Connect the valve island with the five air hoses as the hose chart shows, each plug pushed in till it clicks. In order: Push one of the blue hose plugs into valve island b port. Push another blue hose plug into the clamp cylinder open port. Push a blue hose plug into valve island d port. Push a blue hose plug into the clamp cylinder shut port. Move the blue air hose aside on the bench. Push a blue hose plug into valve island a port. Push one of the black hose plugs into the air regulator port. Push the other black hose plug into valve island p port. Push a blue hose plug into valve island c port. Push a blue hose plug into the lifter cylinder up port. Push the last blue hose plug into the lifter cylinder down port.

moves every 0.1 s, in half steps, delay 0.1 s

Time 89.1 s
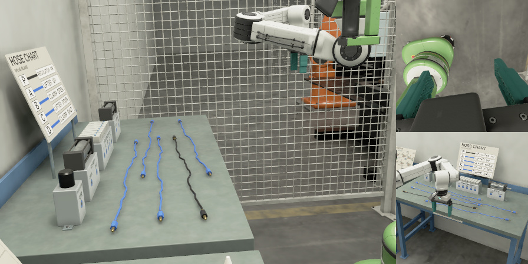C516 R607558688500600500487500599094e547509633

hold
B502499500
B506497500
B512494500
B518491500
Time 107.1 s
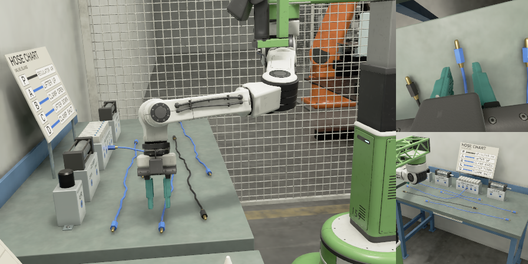C516 R473613485501597474400500496031e553548517

R504542484
R502540488
R500532491
R500518496
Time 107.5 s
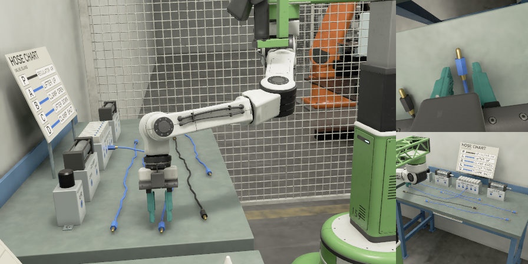C516 R474622482501597475400500495031e552553519

R501506498
hold
R500500500
R500500500500500500468
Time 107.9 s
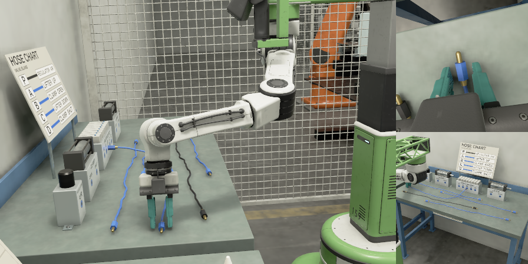C516 R474624482501597474400500495031e552553519

Re501492498
R500498500
hold
hold
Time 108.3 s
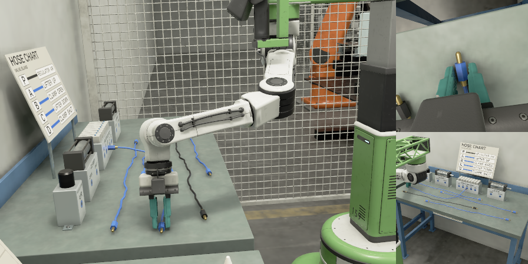C516 R474623482501597474400500495016e551552518

hold
hold
hold
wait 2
R500470509500508500500
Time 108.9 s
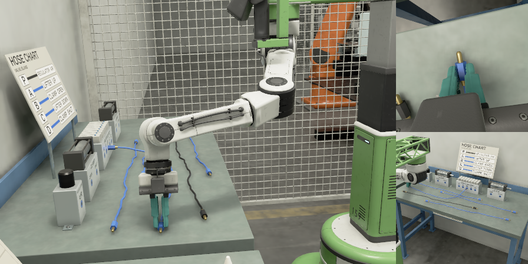C516 R473623482501597474400500495014e551552518

R498438517500516500500
R491424525500526500500
R484434533501534498500
R478450540501538498500e506470494
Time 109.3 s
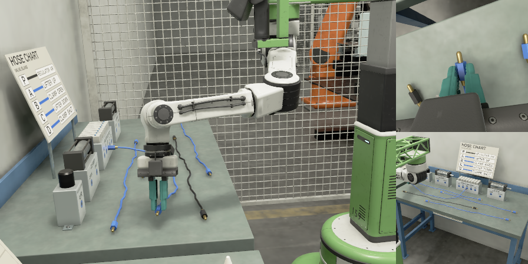C516 R471610487497597474401500513014e555546516

R472464546500538500500
R468480551500538500500
R465488552500540500500
R465494552500540500500
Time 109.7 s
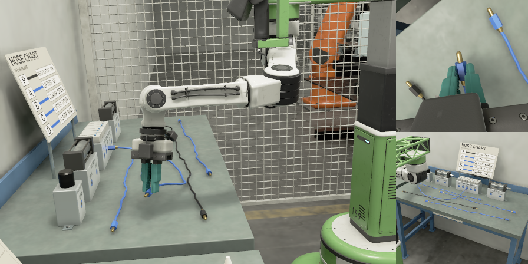C516 R466605495491597476407500537014e554543516

R466498550500538500500
R464500549502538501500e477496504
R464500549502538501500e479498505
R467498548500538500500e481504506
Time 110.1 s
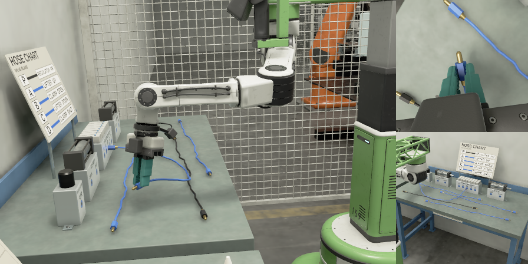C516 R457604507484597480424500565014e549543517

R468500551500538500500e478506506
R466500550500538500500e476504507
R464500549500538500500e473500508
R466500550500538500500
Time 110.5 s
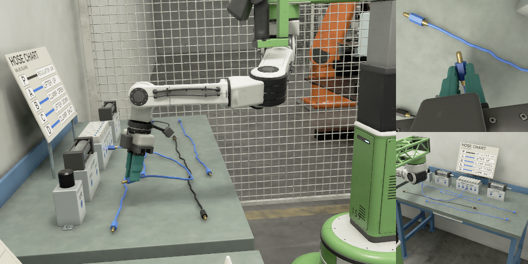C516 R450605517479597485445501583014e544544518

R465500552500538500500
R462502552500540500500
R460506553500540500500
R455516548502538501500
